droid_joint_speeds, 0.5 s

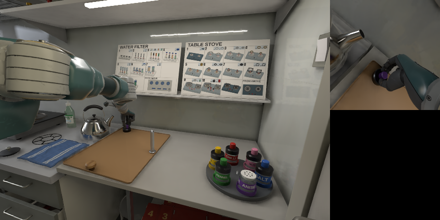R joints 77 -1 -105 40 61 -44 55, 735 65 902, 0 0 -100, 100 8 0, 21, tips 15 28 124, 24 64 125, 6 63 126, -10 40 66, -21 39 60. Torso joints 788. Base. Camera -174 -502 1303, 92 29 -27, 31 -95 0

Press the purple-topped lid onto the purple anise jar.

[0.01, 0.01, 0.00, 0.02, 0.00, -0.01, 0.01, 0.97, 0.002, 0.024, -0.005, -0.002, -0.009, -0.001, 0.000, -0.012, -0.003, 0.000, 0.000, -0.004, -0.002, 0.002, -0.004, 0.000, 0.000, 0.000, 0.000]
